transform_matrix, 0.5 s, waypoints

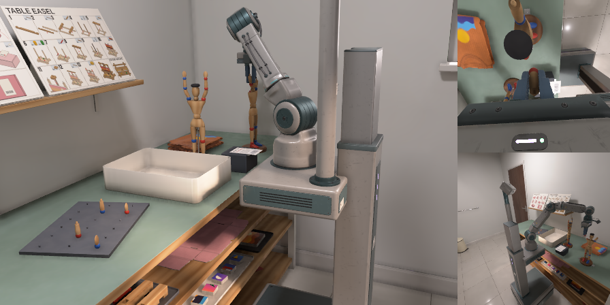R 400 -441 335, 0 1 -100, -100 0 0, 15. Base. Camera -362 1367 564, 42 -86 -27, -90 -43 -3
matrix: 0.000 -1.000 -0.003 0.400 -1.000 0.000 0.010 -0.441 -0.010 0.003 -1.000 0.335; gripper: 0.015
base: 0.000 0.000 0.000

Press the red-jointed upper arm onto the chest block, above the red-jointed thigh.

matrix: -0.004 -1.000 0.000 0.415 -1.000 0.004 0.003 -0.460 -0.003 0.000 -1.000 0.319; gripper: 0.001
